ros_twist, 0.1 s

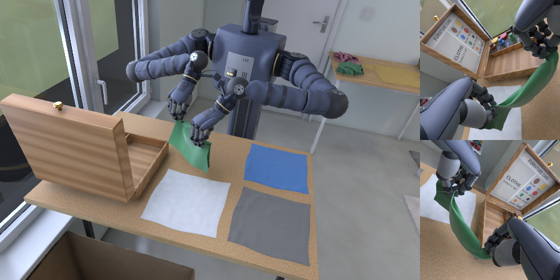R 453 -81 995, 0 0 -100, 99 -13 0, 0, tips 14 50 120, 19 56 126, 3 57 125, -13 50 122, -28 52 109. L 546 56 995, 4 3 -100, -72 70 0, 0, tips 16 -41 123, 22 -57 125, 4 -56 125, -13 -51 122, -27 -54 110. Base. Camera 1265 402 1569, -75 -33 -58, -46 88 9

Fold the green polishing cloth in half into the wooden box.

right_twist: {linear: {x: -0.025, y: 0.083, z: 0.002}, angular: {x: 0.08, y: 0.03, z: 0.19}}
right_gripper: {position: 0.000}
right_thumb: {thumb_x: 0.000, thumb_y: 0.000, thumb_z: 0.000}
right_index: {index_x: 0.000, index_y: 0.000, index_z: 0.000}
right_middle: {middle_x: 0.000, middle_y: 0.000, middle_z: 0.000}
right_ring: {ring_x: 0.000, ring_y: 0.000, ring_z: 0.000}
right_little: {little_x: 0.000, little_y: 0.000, little_z: 0.000}
left_twist: {linear: {x: -0.053, y: 0.095, z: -0.009}, angular: {x: 0.01, y: -0.03, z: 0.19}}
left_gripper: {position: 0.000}
left_thumb: {thumb_x: 0.000, thumb_y: 0.000, thumb_z: 0.000}
left_index: {index_x: 0.000, index_y: 0.000, index_z: 0.000}
left_middle: {middle_x: 0.000, middle_y: 0.000, middle_z: 0.000}
left_ring: {ring_x: 0.000, ring_y: 0.000, ring_z: 0.000}
left_little: {little_x: 0.000, little_y: 0.000, little_z: 0.000}
cmd_vel: {linear: {x: 0.035, y: 0.000}, angular: {z: -0.18}}
